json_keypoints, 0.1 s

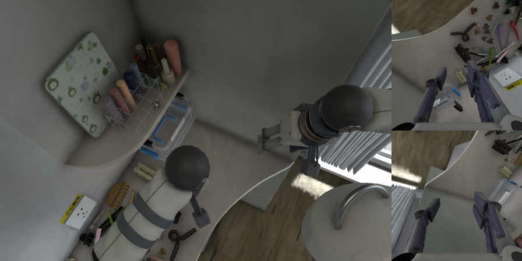R 400 -8 1032, 24 16 -96, 34 91 24, 65. L 376 238 988, 12 15 -98, -21 97 13, 39. Camera 189 204 1623, 47 -7 -88, -30 -95 -8
{"right": {"points": [370.6, -27.0, 1146.6, 385.4, -46.2, 1021.6, 414.4, 31.1, 1042.1]}, "left": {"points": [360.9, 219.4, 1105.8, 369.4, 266.7, 991.9, 381.7, 209.0, 984.3]}}

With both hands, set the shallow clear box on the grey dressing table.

{"right": {"points": [394.9, -5.8, 1120.8, 427.1, 8.3, 1003.2, 456.0, 43.5, 1026.5]}, "left": {"points": [378.9, 209.0, 1089.8, 394.8, 262.2, 980.3, 412.3, 214.4, 971.9]}}
